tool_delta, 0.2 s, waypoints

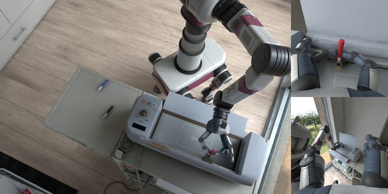R -7 595 907, 35 7 -94, -94 3 -35, 126, tips 0 -75 145, 23 74 147, 0 74 147, -23 74 147. L 243 1058 231, -28 22 -93, -96 -2 28, 9, tips 0 15 129, 23 -77 145, 0 -11 132, -23 -83 143. Camera 2092, -3 91 42, 100 3 0

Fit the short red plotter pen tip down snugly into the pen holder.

R500500500 L492499501500500500491t500494496i500501501m500511493r500495497
